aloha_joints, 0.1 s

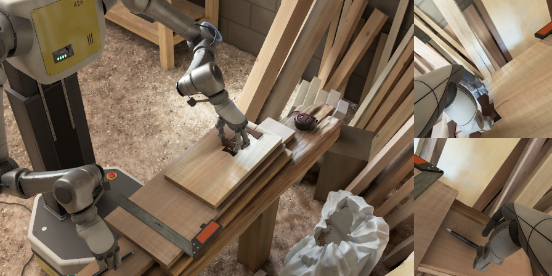R joints 7 20 -13 113 2 -83 33, 570 -325 805, 0 0 -100, 97 -24 0, 11, tips 17 32 122, 18 70 124, 7 47 80, -11 43 71. L joints 26 43 -47 121 16 -82 63, 581 198 858, 0 0 -100, -100 0 0, 43, tips 14 -20 134, 26 -79 136, 7 -79 135, -11 -47 60. Torso joints 753. Base. Camera 1196 -716 1893, -45 58 -68, 79 62 1
[0.458, 0.751, -0.827, 2.112, 0.279, -1.439, 1.096, 0.41, 0.014, -0.020, 0.134, 0.026, -0.079, 0.136, 0.007, -0.079, 0.135, -0.011, -0.047, 0.060, 0.117, 0.355, -0.218, 1.971, 0.034, -1.440, 0.582, 0.10, 0.017, 0.032, 0.122, 0.018, 0.070, 0.124, 0.007, 0.047, 0.080, -0.011, 0.043, 0.071, 0.753, 0.000, 0.000, 0.000]

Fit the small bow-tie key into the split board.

[0.454, 0.751, -0.828, 2.106, 0.276, -1.430, 1.095, 0.27, 0.015, -0.043, 0.129, 0.024, -0.068, 0.133, 0.006, -0.068, 0.132, -0.011, -0.046, 0.060, 0.117, 0.355, -0.218, 1.971, 0.034, -1.440, 0.582, 0.10, 0.016, 0.032, 0.121, 0.018, 0.070, 0.124, 0.007, 0.047, 0.080, -0.010, 0.044, 0.071, 0.753, 0.000, 0.000, 0.000]
